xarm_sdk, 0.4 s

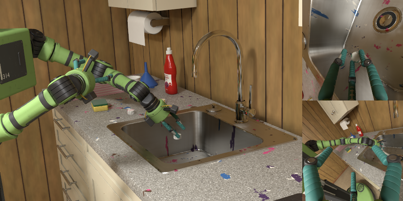R 500 -83 1180, -12 99 -7, 99 12 3, 102. L 638 294 874, 51 35 -79, 16 -93 -32, 36. Camera 1195 -1326 1478, -36 89 -27, 93 36 -7
right.set_servo_cartesian([500.4, -83.0, 1180.2, 159.1, -85.7, 118.0])
right.set_gripper_position(849)
left.set_servo_cartesian([638.2, 294.1, 873.7, -158.0, -32.1, -2.4])
left.set_gripper_position(298)

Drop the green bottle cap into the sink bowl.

right.set_servo_cartesian([500.5, -83.0, 1180.3, 159.1, -85.7, 118.1])
left.set_servo_cartesian([645.4, 284.7, 793.7, -158.8, -31.9, -1.9])
left.set_gripper_position(225)
